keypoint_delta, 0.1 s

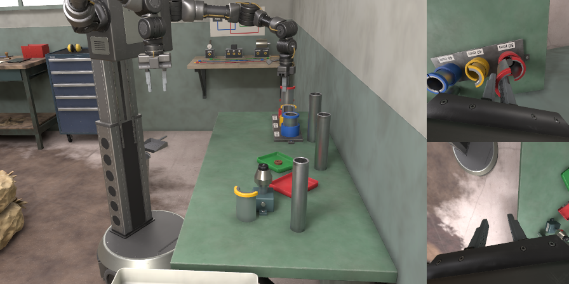R -211 316 1371, 0 100 0, 100 0 6, 42. L 340 467 1906, 0 100 -1, 51 1 86, 11. Base. Camera 646, -1 36 93, 100 4 0

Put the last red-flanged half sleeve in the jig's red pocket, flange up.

R500500500 L499510509500500498504501506
